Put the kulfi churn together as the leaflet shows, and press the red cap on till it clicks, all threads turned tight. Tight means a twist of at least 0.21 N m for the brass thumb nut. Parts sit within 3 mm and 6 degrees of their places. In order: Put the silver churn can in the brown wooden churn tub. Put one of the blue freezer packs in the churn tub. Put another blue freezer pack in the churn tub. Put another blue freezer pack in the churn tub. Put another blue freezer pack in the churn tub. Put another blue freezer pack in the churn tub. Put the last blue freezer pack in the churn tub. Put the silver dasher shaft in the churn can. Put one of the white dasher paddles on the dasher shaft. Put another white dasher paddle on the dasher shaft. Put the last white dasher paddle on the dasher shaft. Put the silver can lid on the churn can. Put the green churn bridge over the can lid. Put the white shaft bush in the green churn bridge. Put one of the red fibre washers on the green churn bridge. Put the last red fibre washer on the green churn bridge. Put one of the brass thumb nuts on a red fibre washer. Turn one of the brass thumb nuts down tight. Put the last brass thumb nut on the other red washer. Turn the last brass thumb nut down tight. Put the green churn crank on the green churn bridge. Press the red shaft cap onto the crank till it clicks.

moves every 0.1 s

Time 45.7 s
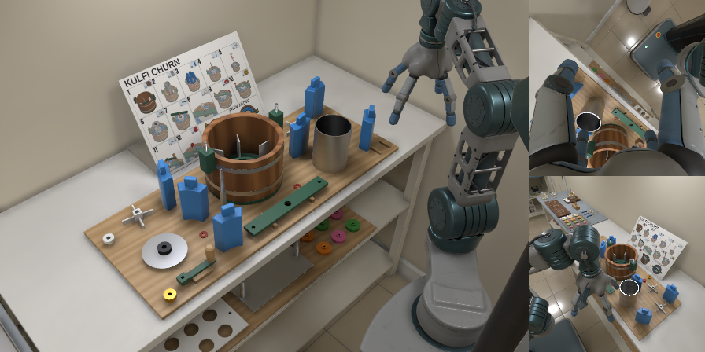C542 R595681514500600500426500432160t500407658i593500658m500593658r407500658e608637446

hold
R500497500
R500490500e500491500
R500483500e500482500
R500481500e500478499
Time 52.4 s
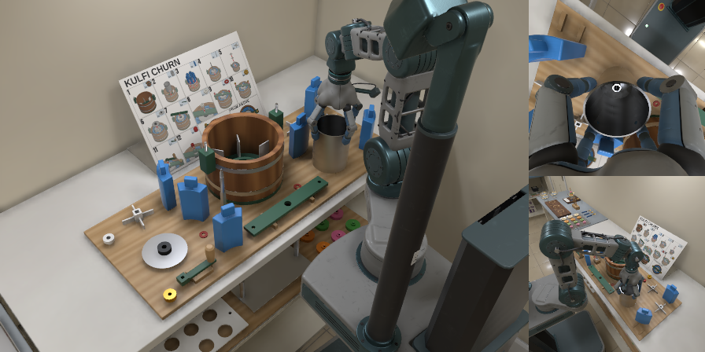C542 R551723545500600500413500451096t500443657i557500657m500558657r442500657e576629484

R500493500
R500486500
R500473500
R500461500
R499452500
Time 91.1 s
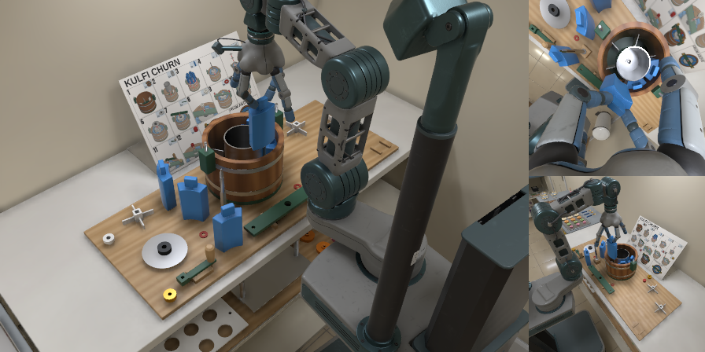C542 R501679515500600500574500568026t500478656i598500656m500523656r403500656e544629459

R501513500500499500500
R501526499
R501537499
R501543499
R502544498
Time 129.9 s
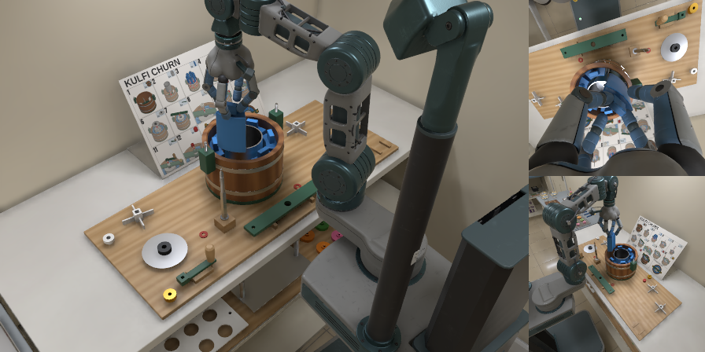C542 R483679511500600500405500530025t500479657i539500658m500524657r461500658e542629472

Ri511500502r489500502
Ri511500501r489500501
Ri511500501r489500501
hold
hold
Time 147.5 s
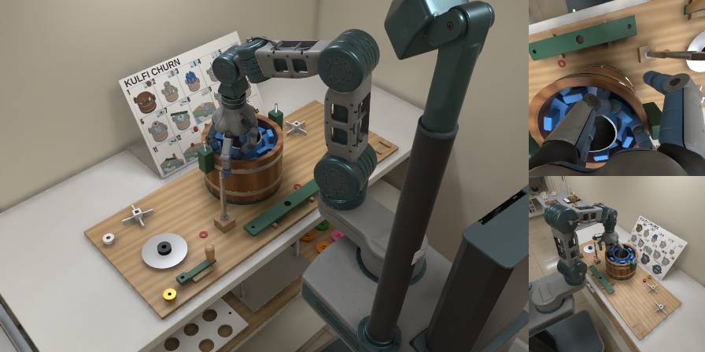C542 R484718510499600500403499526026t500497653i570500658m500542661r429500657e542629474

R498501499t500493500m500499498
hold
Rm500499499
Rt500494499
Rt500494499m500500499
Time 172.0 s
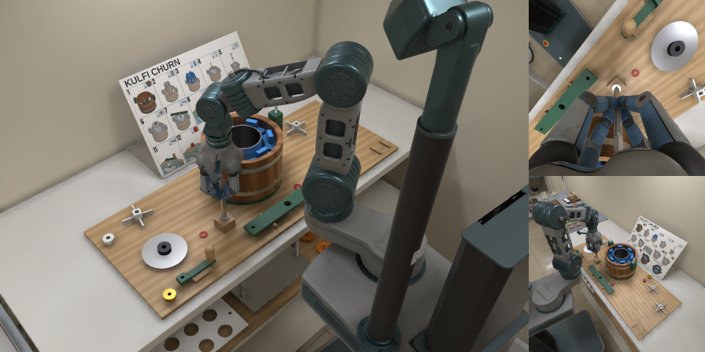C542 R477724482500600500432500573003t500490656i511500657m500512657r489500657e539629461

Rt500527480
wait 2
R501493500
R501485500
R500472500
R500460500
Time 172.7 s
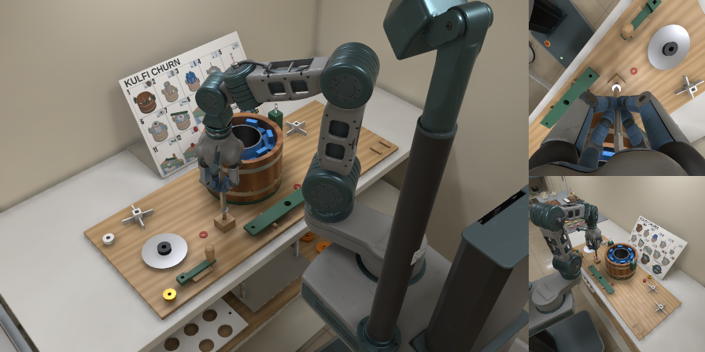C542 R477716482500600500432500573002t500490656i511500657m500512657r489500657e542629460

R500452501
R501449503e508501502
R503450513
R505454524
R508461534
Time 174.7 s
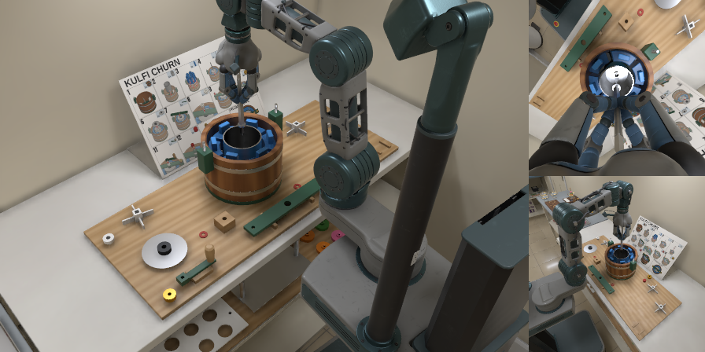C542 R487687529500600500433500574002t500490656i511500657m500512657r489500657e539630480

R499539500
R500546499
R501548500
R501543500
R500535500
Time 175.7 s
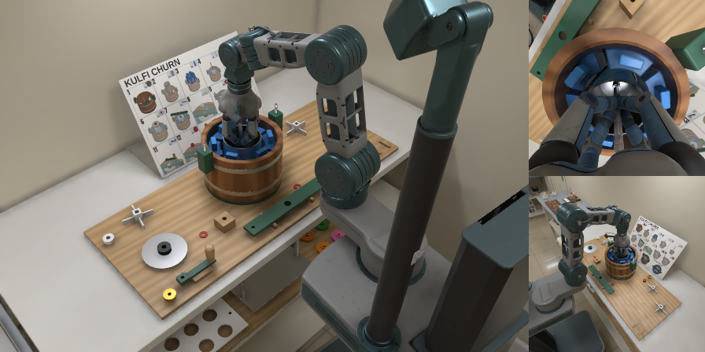C542 R487720528501600500433500574002t500490656i511500657m500512657r489500657e537631482

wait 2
Rt500520487i467500475m500467475r533500475
Rt500507496i488500493m500487493r512500493
Rt500499500i501500500m500501500r499500500
Rt500497500i503500500m500503500r497500500
Rt500495500i505500500m500505500r495500500
Rt500489500i511500499m500511499r489500499
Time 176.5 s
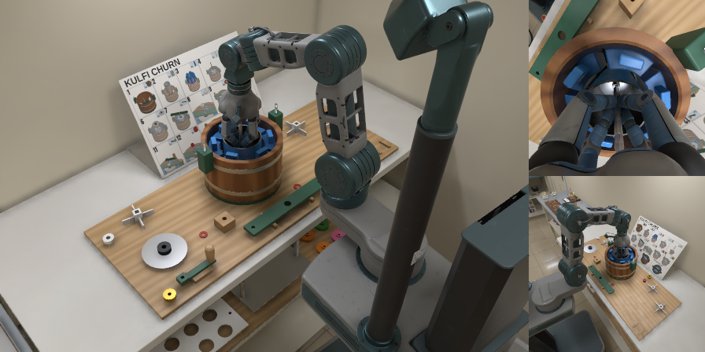C542 R487720528500600500433500574010t500486656i514500657m500515657r486500657e537631482

Rt500489501i511500500m500510500r490500500
Rt500493501i507500500m500506500r493500500
hold
Rm500501501
Ri501500501
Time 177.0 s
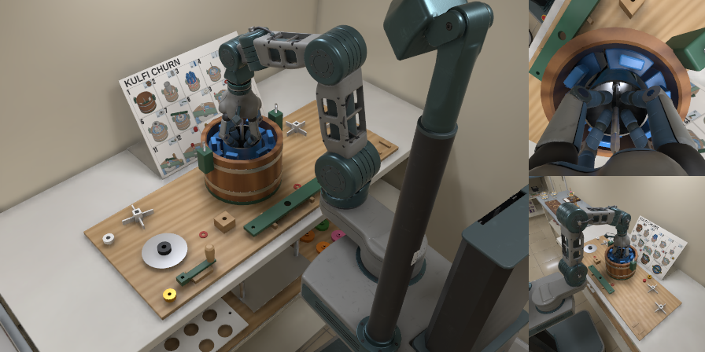C542 R487720528500600500433500574027t500477657i523500657m500523657r476500657e537631482

hold
hold
R500495500t500496500i506500501m500506501r496500501
R500486500i507500501m500507501
R500472500i505500500m500505500r497500500
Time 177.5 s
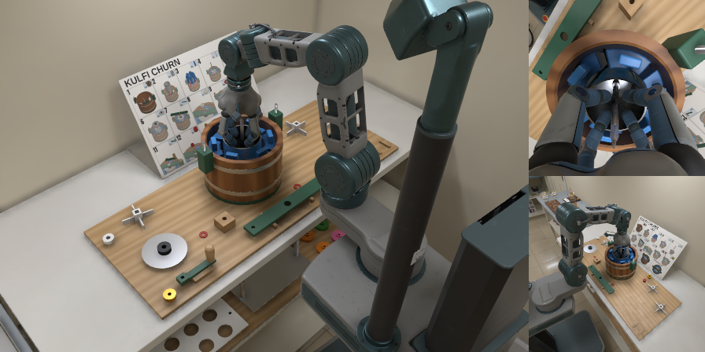C542 R487716528500600500433500574035t500473658i528500658m500528658r473500658e538631482

R500461500i501500500m500501500
R500453500
R502451502
R513463511
R525480522499501500500i499500499
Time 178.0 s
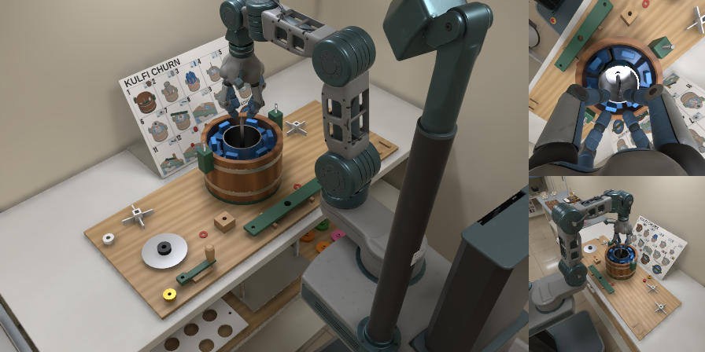C542 R490695531500600500433500574036t500473658i528500658m500528658r473500657e541630480

R535495531
R539502535500501500500
R540506536
R540507536
R540509535500501500500
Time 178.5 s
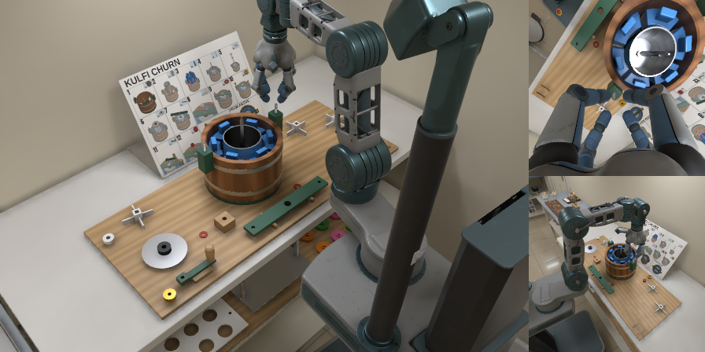C542 R511696550500600500434500575036t500473658i527500657m500528658r473500657e548630487

R540512534
R539516534
R537520533501501499500
R536524532
R534526530500501500500
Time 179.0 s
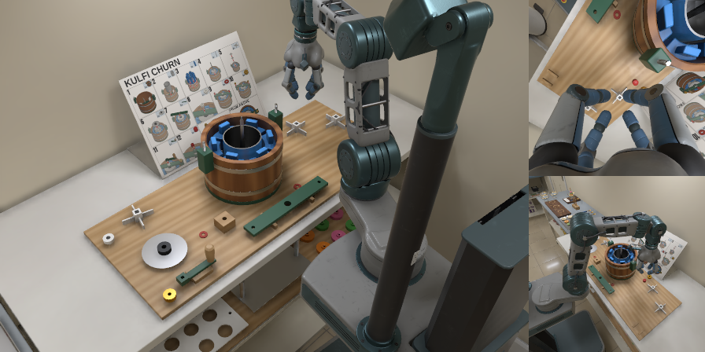C542 R531707567500600500435500576036t500473658i527500657m500528658r473500657e554632498

R534529530
R533532529501501500500
R531534528
R530534527501501500500
R531534528
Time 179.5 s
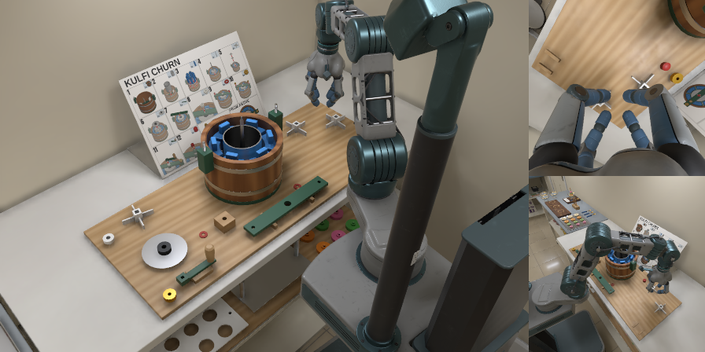C542 R549724582500600499436501577036t500473658i527500657m500528658r473500657e560638513

R531533527
R528532525501501500500
R524529521
R514523513
R505517505
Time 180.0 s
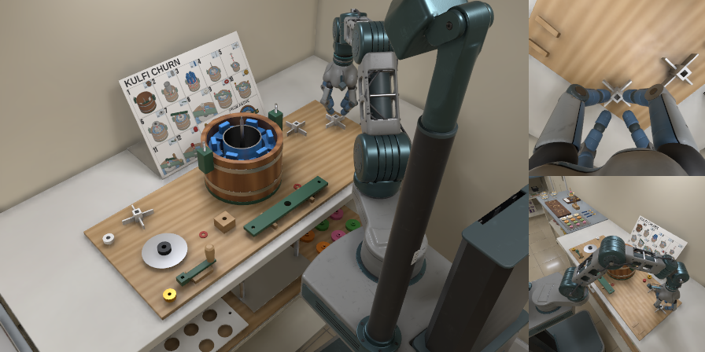C542 R561738592500600499437500578036t500473658i527500657m500528658r473500657e566647525

hold
R499503499
hold
hold
hold
R499506500
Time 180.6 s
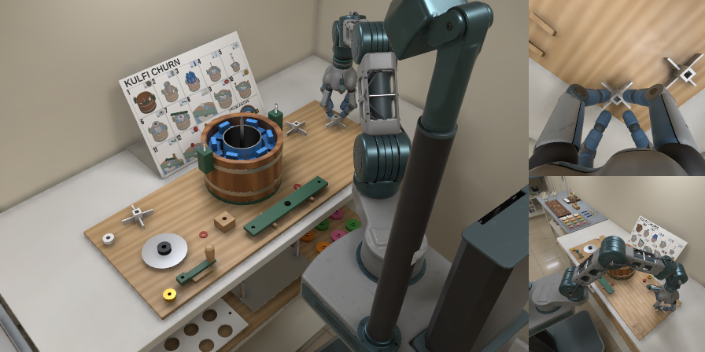C542 R561741592500600500437500578036t500473658i527500657m500528658r473500657e566648526

R499512499
R500515499
R500513500
R500508500
hold
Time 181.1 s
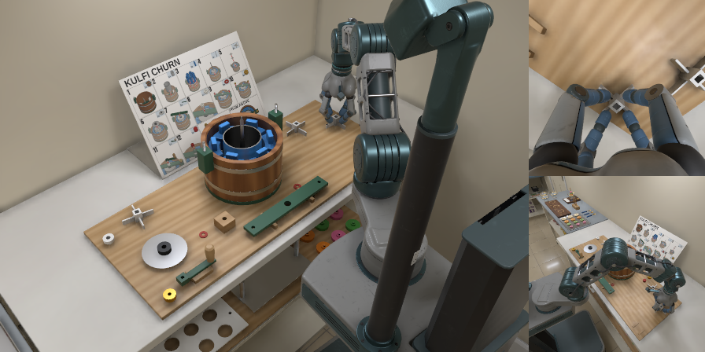C542 R560747592500600500437500578036t500473658i527500657m500528658r473500657e566649528

hold
Rt500506500i495500500m500493500r505500500
Rt500512500i489500500m500487500r511500500
Rt500512500i489500500m500487500r511500500
Rt500501500i497500500m500497499r503500500
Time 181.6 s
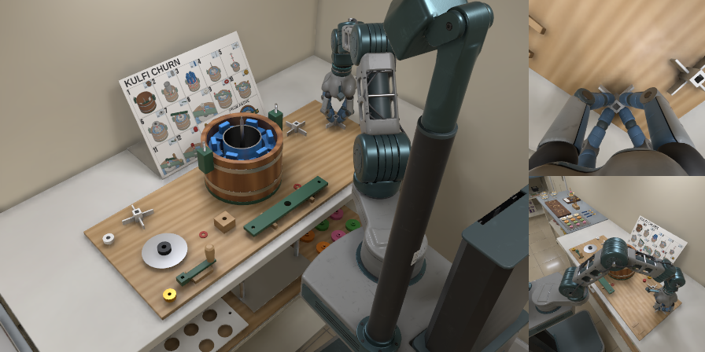C542 R560747592500600500437500578017t500482658i518500657m500518658r481500658e566649527

Rt500511494i484500491m500482490r517500491
Rt500522485i469500478m500467476r532500477
Rt500530480i460500468m500458466r541500467
Rt500528481
Ri462500470r539500469
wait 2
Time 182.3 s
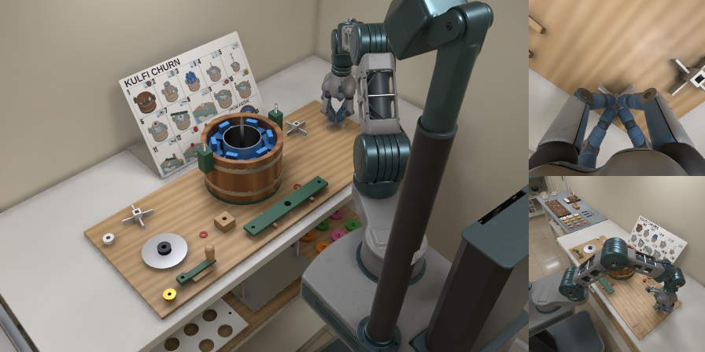C542 R560747592500600500437500578013t500484656i516500655m500516656r484500656e566649528

R500494500
R500486500
R499473499500499500500
R497462497
R488459489
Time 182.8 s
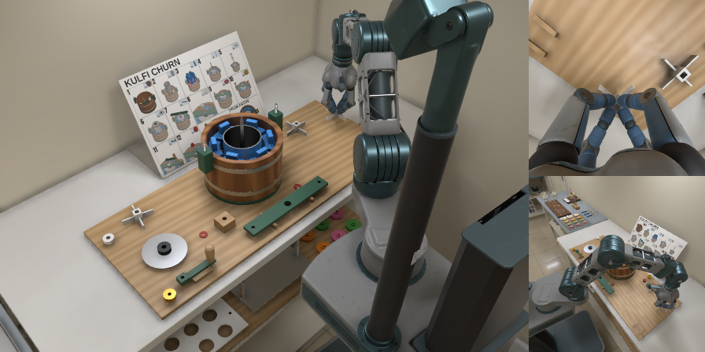C542 R560736592500600500436500577013t500484656i516500655m500516656r484500656e566646524

R478461481
R472463475
R470464473499499500500
R470465473
R469466473
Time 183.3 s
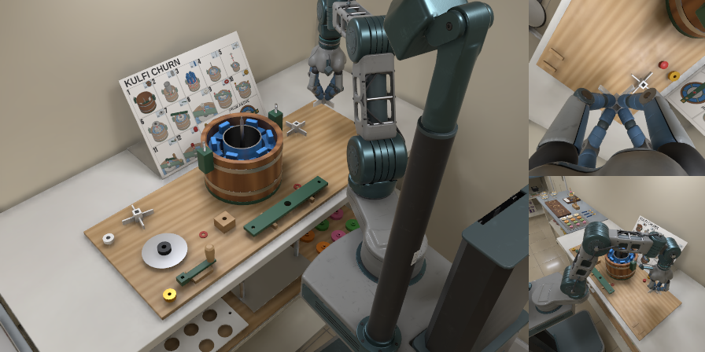C542 R546716579500600500436499577013t500484656i516500655m500516656r484500656e560637510

R468467472
R468467472499499500500
R468468472
R467470471
R465474469500499500500
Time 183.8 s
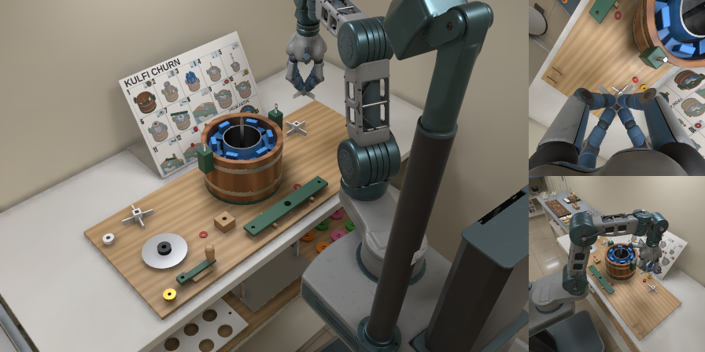C542 R529699564500600500435500576013t500484656i516500655m500516656r484500656e554632497

R463477468
R463481467
R462485467
R461488466499499500500
R461491465
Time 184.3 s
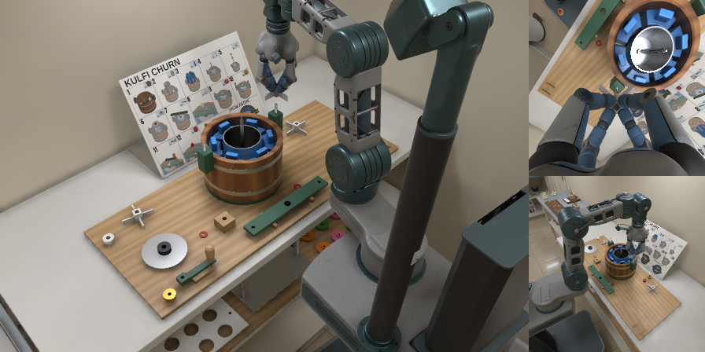C542 R511690549500600501435499576013t500484656i516500655m500516656r484500656e548630486

R461493466
R462494466
R464495468500499500500
R469498472
R481505483t500527482r539499468
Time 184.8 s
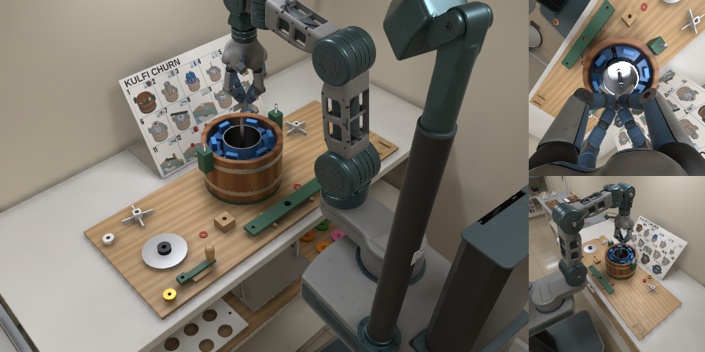C542 R489687530500600500433500575013t500484656i516500655m500516656r484500656e540630479

R493511494
R500508500
hold
hold
R500500501
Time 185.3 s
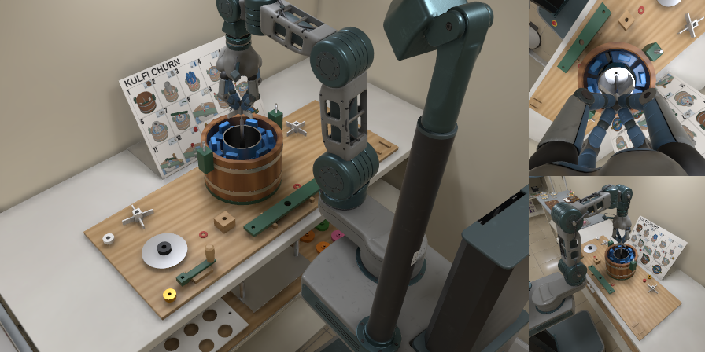C542 R487690528500600500433500575013t500484656i516500655m500516656r484500656e540630479

hold
R500502500
R500505500
R500507500
R501509500
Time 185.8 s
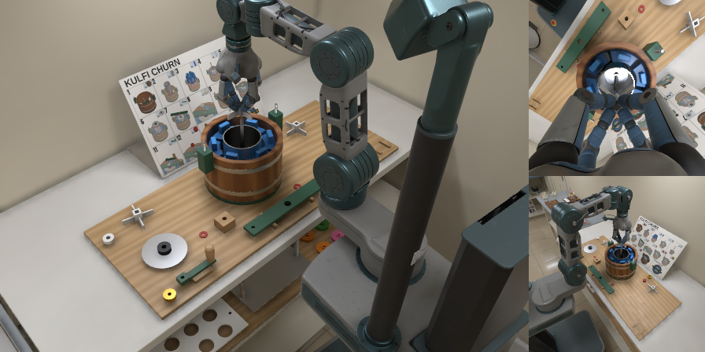C542 R487691528500600500433500575013t500484656i516500655m500516656r484500656e540630479

R501509500i463499471r539499468
R500508500
R500506500
hold
hold
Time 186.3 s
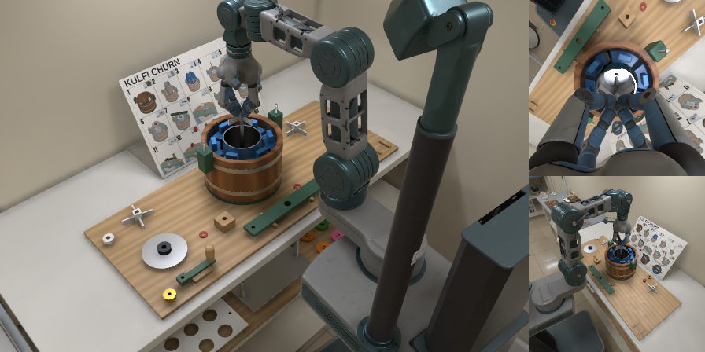C542 R487695528500600500433500575013t500484656i516500655m500516656r484500656e540630479

hold
R500505500
R500513500
R500525500
R500533500
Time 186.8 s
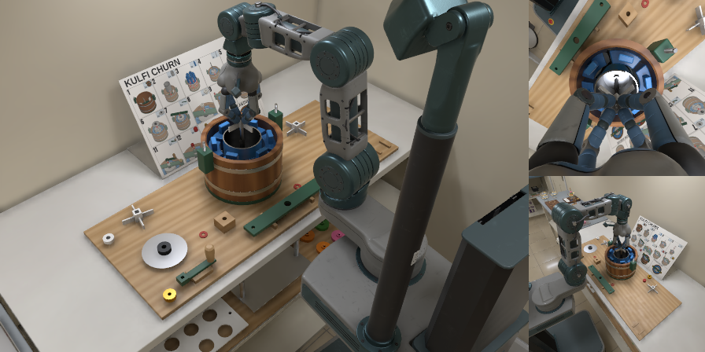C542 R487703528500600500433500575013t500484656i516500655m500516656r484500656e540630479

R500535500
R500532500
R500529499i463499471m501460467r540499467
R500526499
R500521500
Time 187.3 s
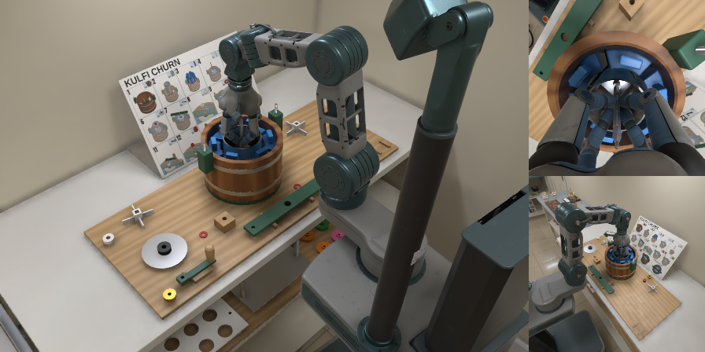C542 R487719528500600500433500575013t500484656i516500655m500516656r484500656e537630481

R500515500
R501508500
hold
hold
hold
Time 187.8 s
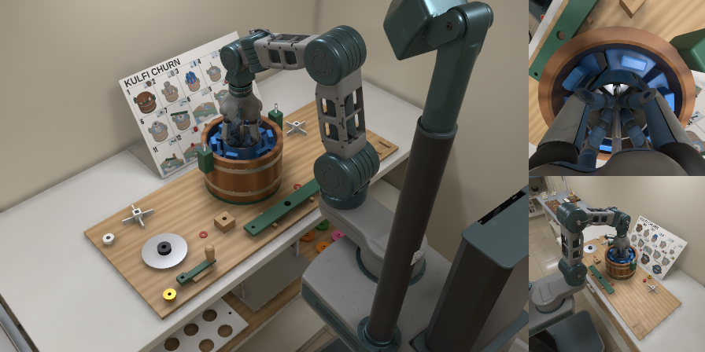C542 R488722528500600500433500575013t500484656i516500655m500516656r484500656e537631482

Rt500519488i472499481m501470479r530499479
Rt500506497i491500496m500490495r510500495
Rt500499500i501500500m500501500r499500500
Rt500497500i503500500m500503500r497500500
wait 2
Rt500499500i501500500
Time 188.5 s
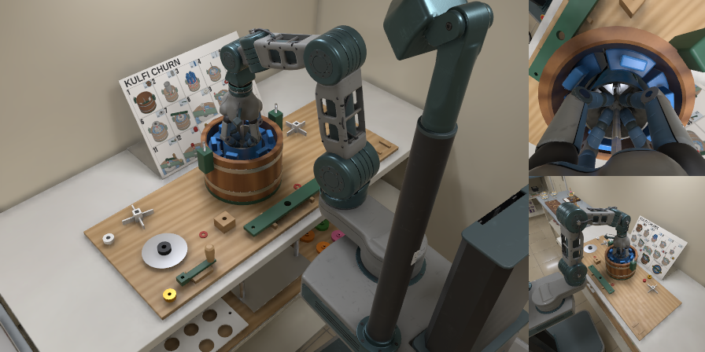C542 R488722528500600500433500575019t500481656i519500655m500519656r480500656e537631482

Ri501500500m500501500r499500500
hold
hold
R500494500t500494500i507500500m500507500r494500500
R499486500t500491501i510500501m500509500r492500501
R500472500t500493501i508500502m500507501
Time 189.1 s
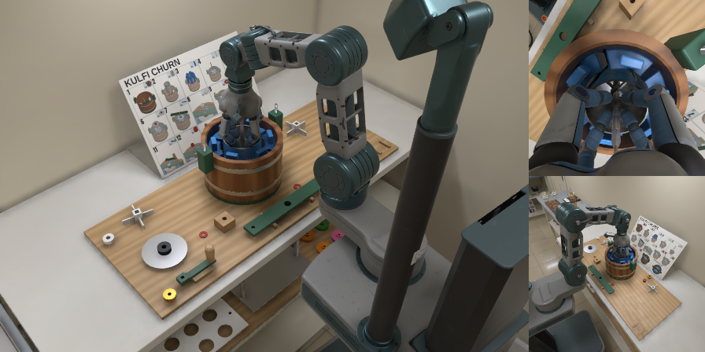C542 R487718528500600500433500575032t500474656i525500656m500525656r475500656e537631481

R500460500i504500502r497500501
R500452500t500500501r499500501
R501451502
R509462512
R518477524
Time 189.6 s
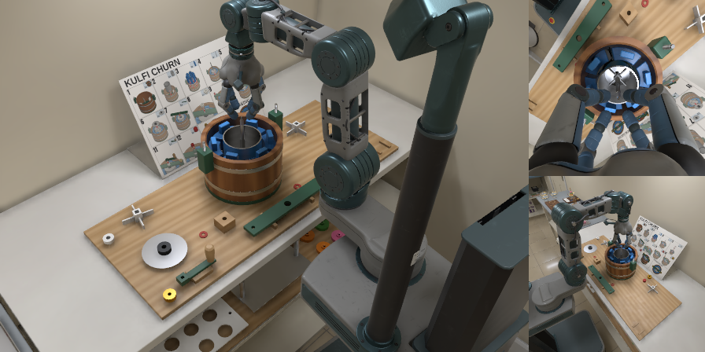C542 R489697530500600501433499575035t500473657i528500657m500527657r473500657e541630479

R525492535499499499500
R529503541
R531510543500499500500
R532515542
R530520540501499500500
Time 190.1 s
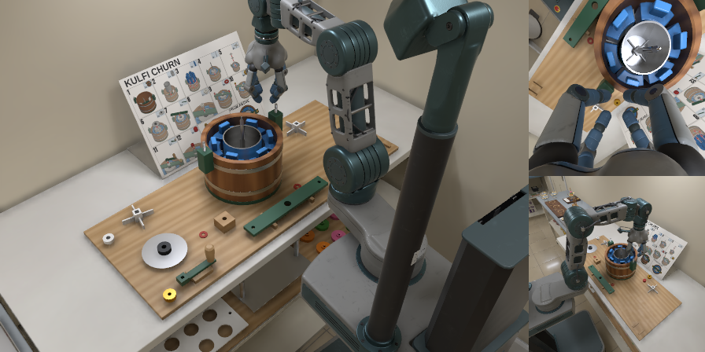C542 R504698550500600499432500573035t500473657i528500657m500527657r473500657e544632491

R527526538501499500500
R525532534
R524536531500499500500
R522539530
R521540529501499500500
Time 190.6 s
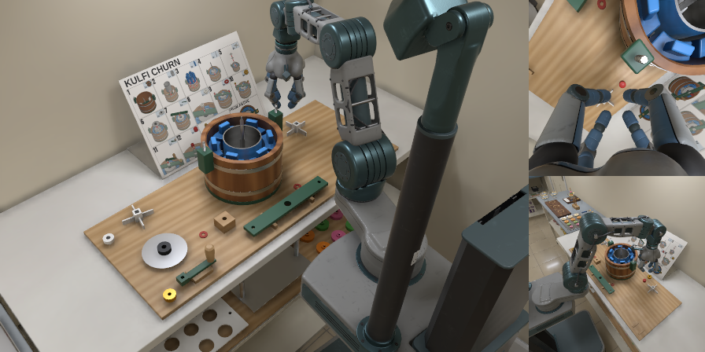C542 R519718570500600499431501572035t500473657i528500657m500527657r473500657e546636505

R521540529
R520540528501499500500
R518538526
R516534522
R510526513
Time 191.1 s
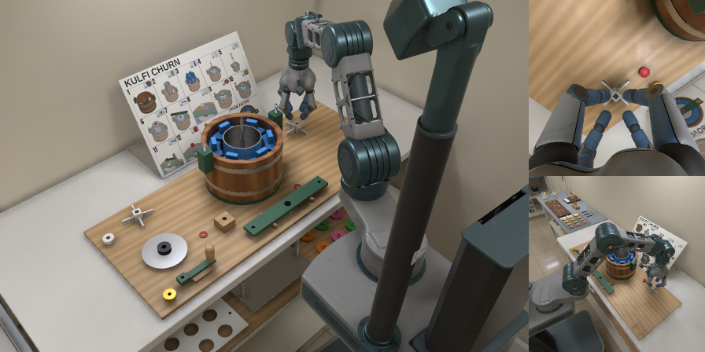C542 R528736582500600499430501571035t500473657i528500657m500527657r473500657e548645519

R504518504
R499509500
hold
hold
hold
R500506498500499500500
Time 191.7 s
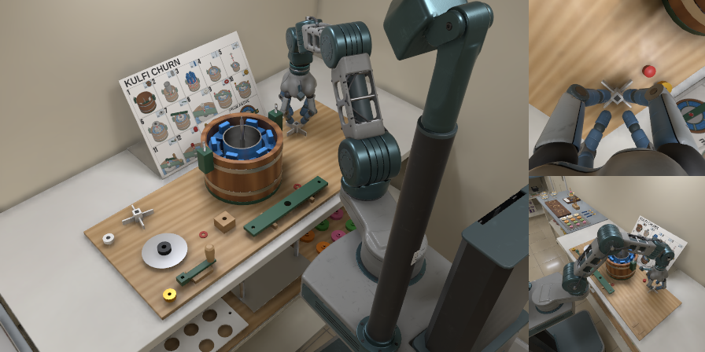C542 R529741584500600500430500571035t500473657i528500657m500527657r473500657e548646521

R499512497500498500500
R499515498
R500513500
R500508500
hold
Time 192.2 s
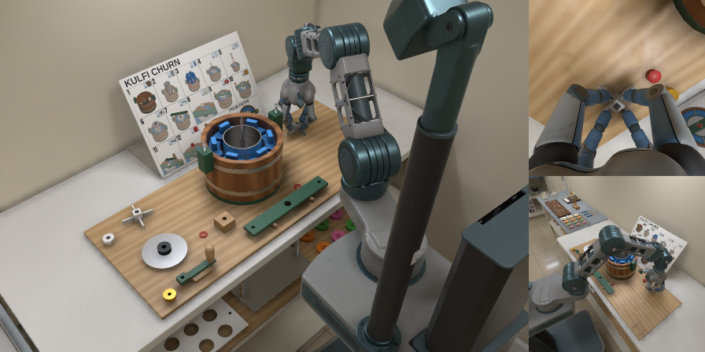C542 R528747583500600500429500570035t500473657i528500657m500527657r473500657e548648522

hold
Rt500506500i494500500m500495500r506500500
Rt500512500i488500500m500488500r512500500
Rt500512500i488500500r512500500
Rt500505500i495500500m500490500r505500500
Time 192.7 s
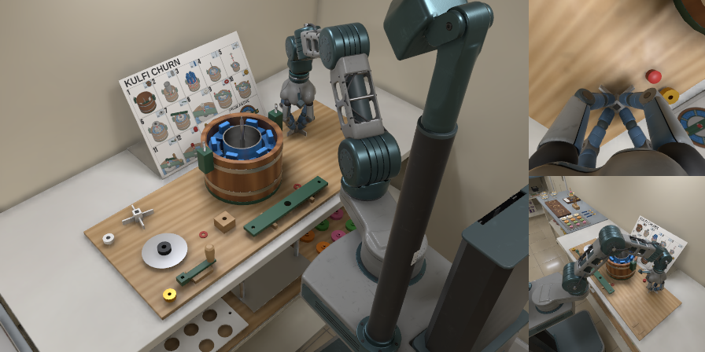C542 R528747583500600500429500570017t500483658i518500658m500519658r482500658e548648522

Ri495500500m500499500
Rt500512493i483500490m500483490r518500490
Rt500523486i468500479m500469479r533500478
Rt500525484i465500475m500465475r537500474
Rt500521488i471500480m500470480r532500479
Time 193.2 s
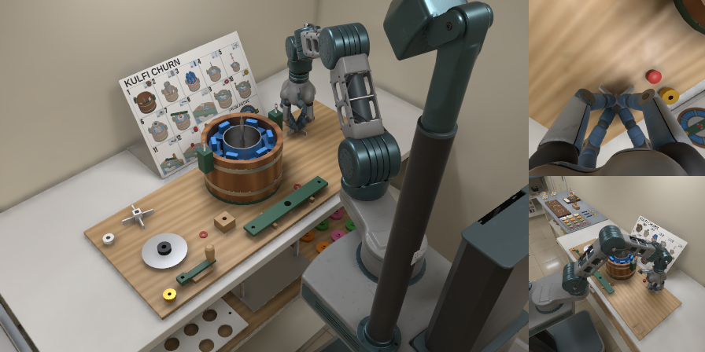C542 R528747583500600500429500570013t500484657i516500657m500517657r483500657e548648522

Rt500521487i470500479m500469479r532500478
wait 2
R500494500
R500486500
R500472500
R499461499
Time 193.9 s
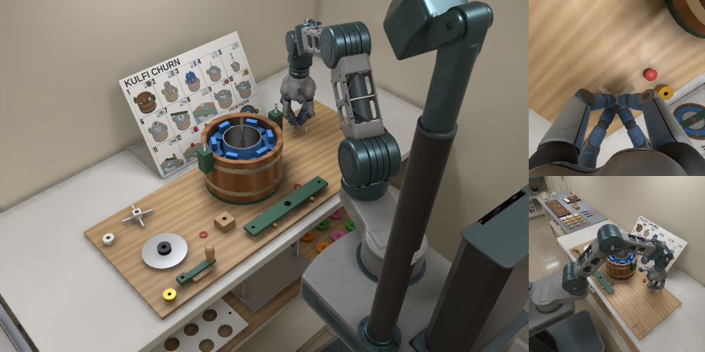C542 R528741583500600500429500570013t500484657i516500657m500517657r483500657e548646520

R496454494500501500500t500523486i468500477m500467476r534500476
R491452487t500525484i464500473m500463472r538500472
R485454479t500528481i461500468m500460467r541500467
R480458474499501500500t500529480i459500466m499458466r543500465
R478460471
